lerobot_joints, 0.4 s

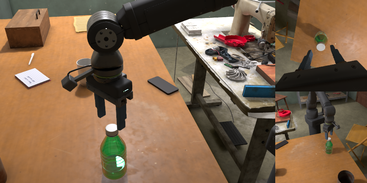R joints -75 40 68 0 72 143, 175 600 191, 0 0 -100, 92 39 0, 62. Camera -330 754 606, 77 -34 -54, -41 -91 0
{"j1.pos": -75.5, "j2.pos": 40.3, "j3.pos": 67.8, "j4.pos": 0.1, "j5.pos": 71.9, "j6.pos": 142.6, "grip.pos": 56}

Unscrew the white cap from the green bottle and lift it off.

{"j1.pos": -75.5, "j2.pos": 41.8, "j3.pos": 69.6, "j4.pos": 0.1, "j5.pos": 68.6, "j6.pos": 142.6, "grip.pos": 56}
